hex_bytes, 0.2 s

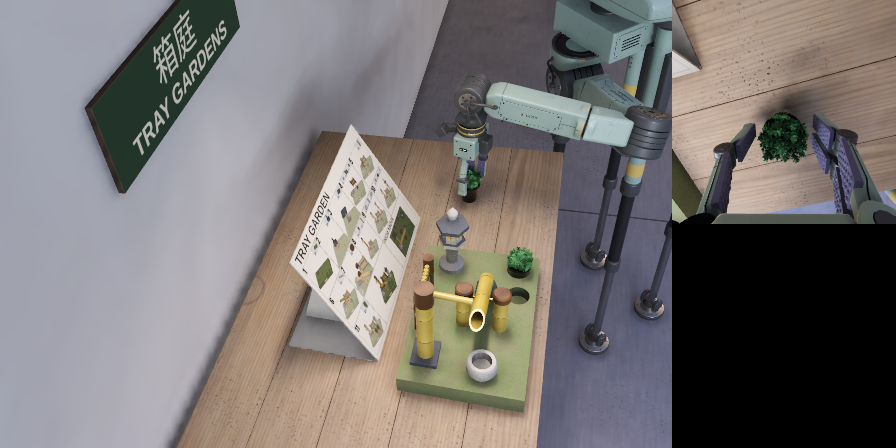R 206 1181 1341, 0 100 0, 51 0 86, 71. Base. Camera 2091, -7 69 72, 100 10 0

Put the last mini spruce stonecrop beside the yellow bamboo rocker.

7FD7FF821800800800959800800800
